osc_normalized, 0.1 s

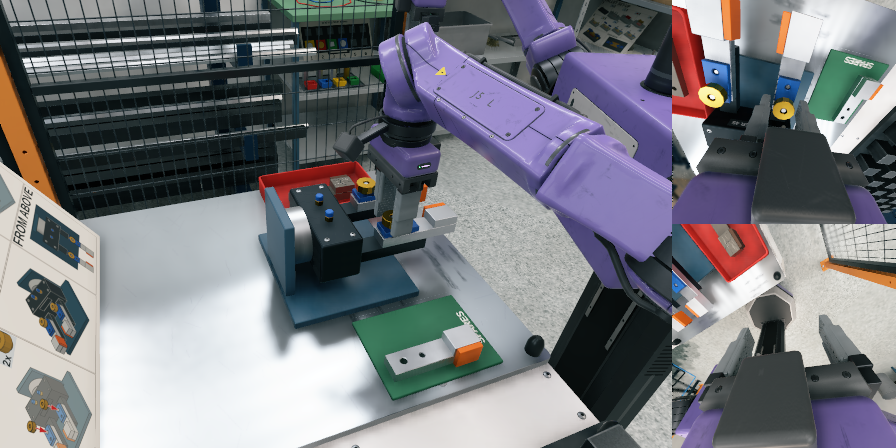R 378 -192 234, 0 0 -100, 0 -100 0, 94. L 447 119 116, 0 0 -100, -37 93 0, 38. Base. Camera 565 640 502, -6 -79 -61, -100 4 5

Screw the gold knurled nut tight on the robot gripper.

[0.000, 0.000, 0.000, 0.000, 0.000, 0.000, -1.00, 0.001, 0.000, 0.015, 0.000, 0.000, 0.000, 0.19, 0.000, 0.000, 0.000]
